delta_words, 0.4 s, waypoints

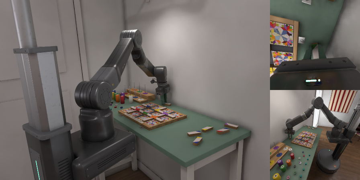R 179 457 1441, 8 99 9, 65 -12 75, 21. Base. Camera 478, -1 24 97, 100 6 0

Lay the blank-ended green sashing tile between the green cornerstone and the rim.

R left 13 up 17 near 17 cw 8 close 21 B500500500
